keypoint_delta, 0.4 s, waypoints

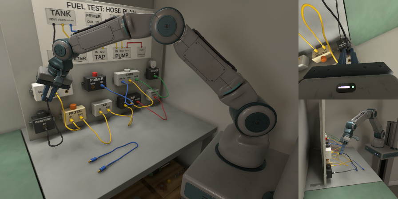R -393 268 648, -50 86 9, -75 -38 -54, 12. Camera 509, 2 37 93, 100 -4 0

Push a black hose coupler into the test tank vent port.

R483508537486494480507503491
